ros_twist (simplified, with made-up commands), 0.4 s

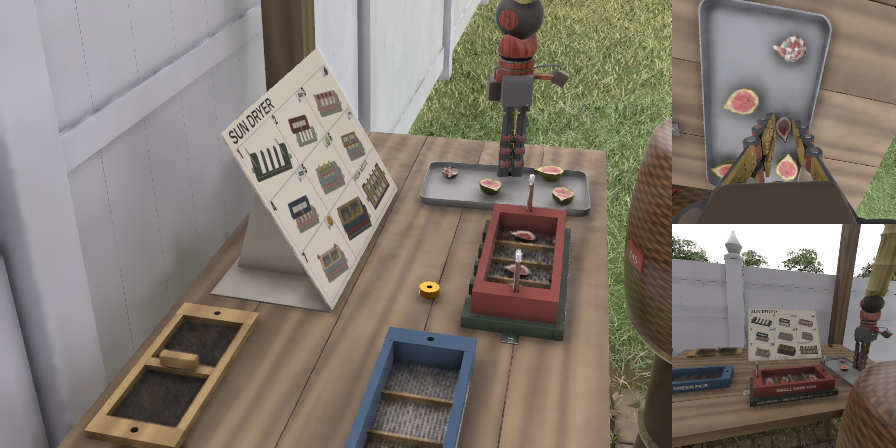R 338 -293 41, -1 0 -100, -9 -100 0, 26. Camera 737 1114 672, -4 -88 -47, -100 6 -2

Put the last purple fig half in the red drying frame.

twist: {linear: {x: 0.072, y: 0.107, z: 0.100}, angular: {x: 0.01, y: -0.01, z: 1.01}}
gripper: {position: 0.024}
